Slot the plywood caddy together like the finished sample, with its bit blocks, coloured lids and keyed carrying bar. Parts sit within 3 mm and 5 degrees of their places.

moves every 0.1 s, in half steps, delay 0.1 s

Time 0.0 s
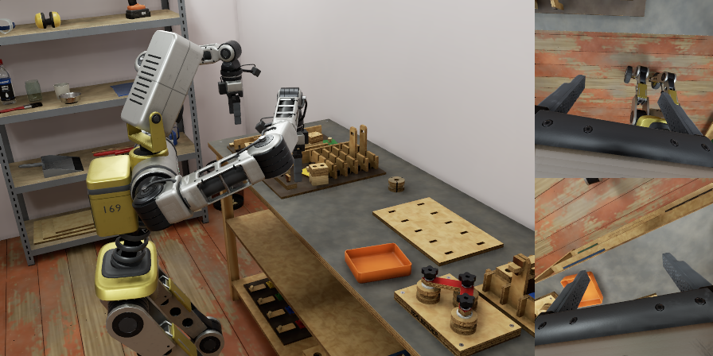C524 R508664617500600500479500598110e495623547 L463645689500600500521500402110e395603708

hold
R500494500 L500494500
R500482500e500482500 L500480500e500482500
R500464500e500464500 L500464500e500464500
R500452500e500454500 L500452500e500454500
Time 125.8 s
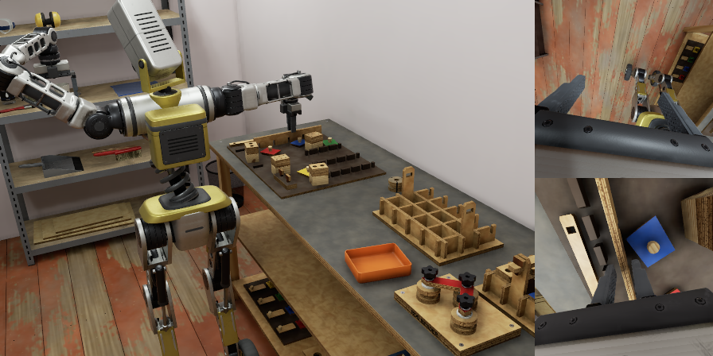C524 R510706823500600500541500409025e519637753 L309630716500600500591500541110e302588645

R502526500
R500516500
hold
hold
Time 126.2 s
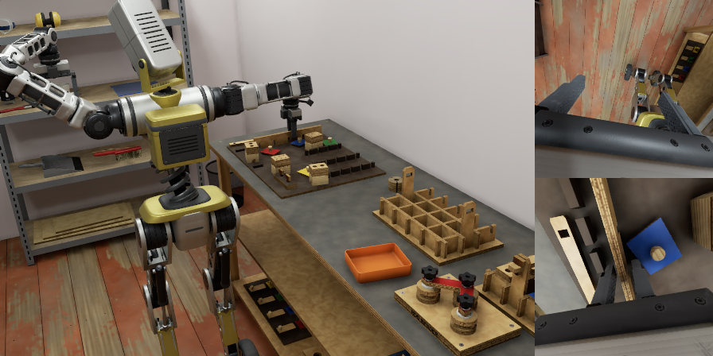C524 R511711823500600500541500409025e519638753 L309630716500600500591500541110e302588645

R500500500500500500475
hold
hold
hold
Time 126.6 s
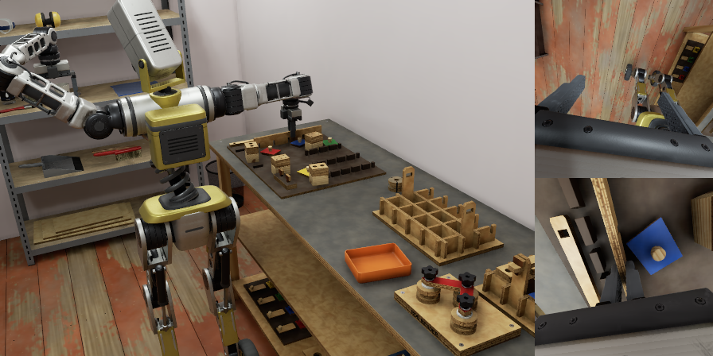C524 R511711823500600500541500409009e519638753 L309630716500600500591500541110e302588645

R500498500
R500488500
R500470500
R500448500
R500430500
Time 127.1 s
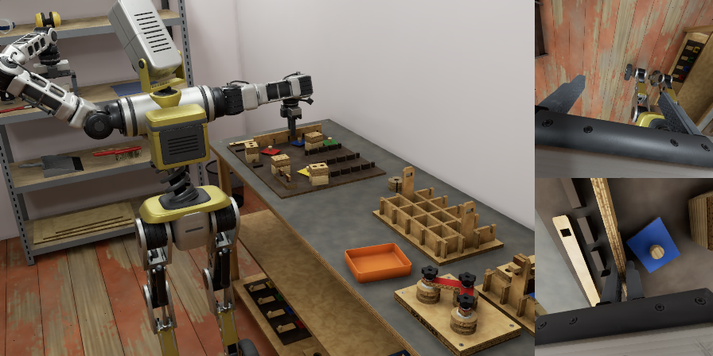C524 R511708823500600500541500409009e519637753 L309630716500600500591500541110e302588645

R500424500
R500430500
R500446500
R500464500
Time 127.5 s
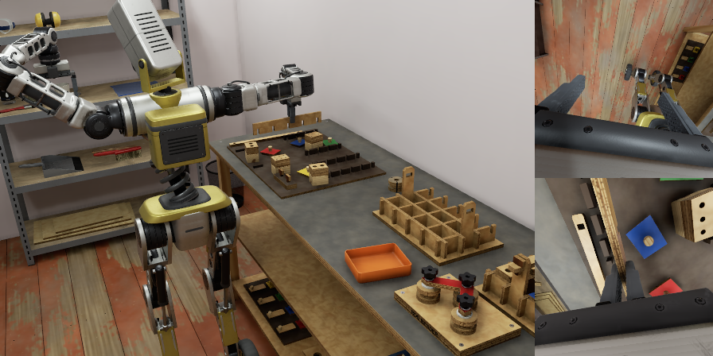C524 R511693823500600500541501409009e520635751 L309630716500600500591500541110e302588645

R500484500
hold
hold
hold
hold
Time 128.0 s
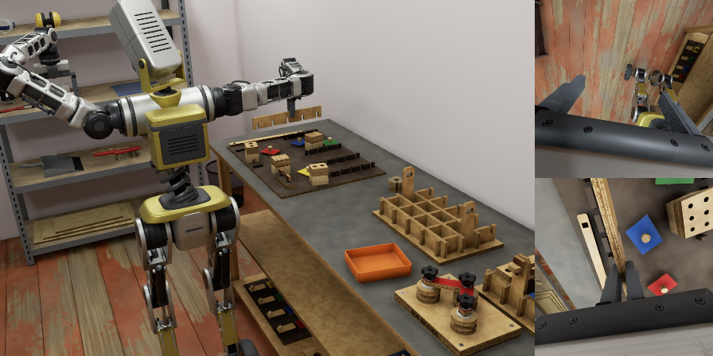C524 R511689823500600500541500409009e520635751 L309630716500600500591500541110e302588645

hold
R498500502
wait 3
B497500500
B491500500
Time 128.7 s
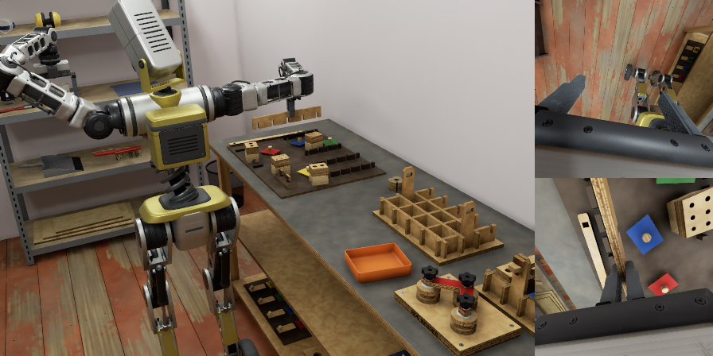C524 R510689823500600500541500409009e520635751 L309630716500600500591500541110e302588645

B481500500
B471500500
B461500500
B452500500
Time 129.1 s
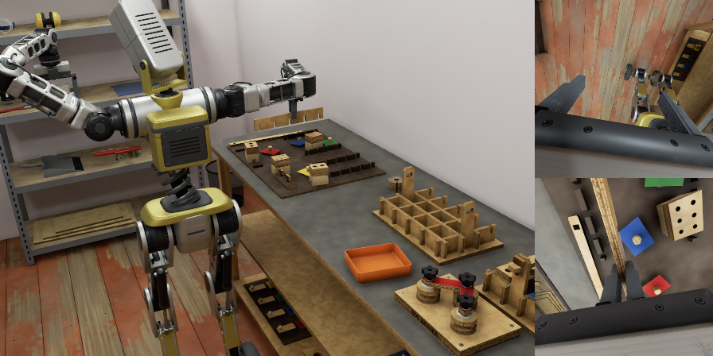C524 R513689817500600500541500409009e523635745 L312630710500600500591500541110e305588639

B445500501
B440500501
B436500500
B433500500
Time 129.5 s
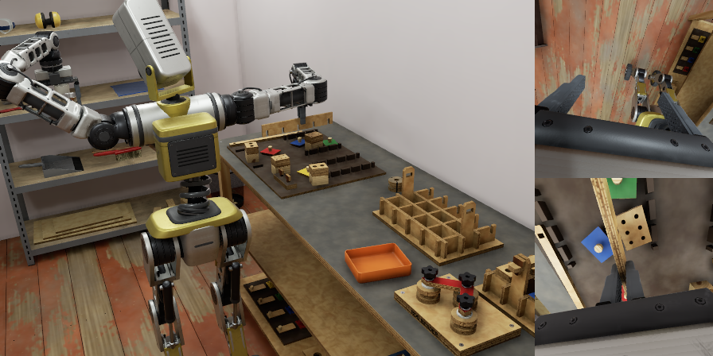C524 R522689796500600500541500409009e532635724 L321630689500600500591500541110e314588618

B431500501
B431500501
B432500500
R500500500 B436500500
